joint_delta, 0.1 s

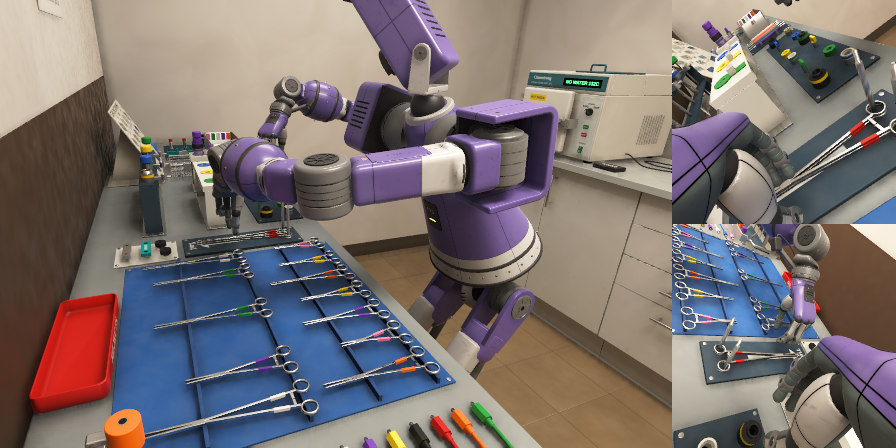R joints -46 64 91 115 116 -81 -43, 299 -436 167, 0 0 -100, 71 70 0, 28, tips 15 25 125, 24 68 125, 6 68 125, -10 40 66. L joints 109 -4 -88 70 95 -54 -22, 463 -232 60, 0 0 -100, 3 100 0, 28, tips 15 -25 124, 23 -68 125, 6 -69 125, -10 -40 66. Torso joints 425. Base. Camera 620 762 462, -37 -85 -37, -92 39 3

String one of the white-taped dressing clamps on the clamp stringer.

R500500501500500499501501t500500500i500499500m500500500r500500500 L498533514457541479417503t500502501i500499500m500500500r500500500 B500500500
